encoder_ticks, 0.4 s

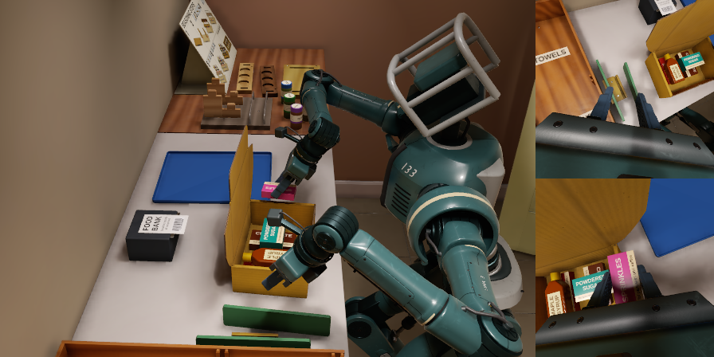R joints 99 32 -86 127 -110 100 101, 419 -91 120, 53 -8 -84, -15 -99 0, 44. L joints 4 92 27 114 -70 82 -7, 407 360 224, 47 -34 -82, -58 -81 0, 41. Torso joints 276. Base. Camera 380 1213 1005, 4 -84 -55, -100 -5 -1
3179,2408,1074,3494,797,3183,3196,44,2094,3099,2350,3343,1256,2977,1971,41,276,0,0,2048

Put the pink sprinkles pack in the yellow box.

3188,2235,1066,3388,795,3182,3234,41,2094,3100,2350,3343,1257,2977,1971,41,276,0,0,2048
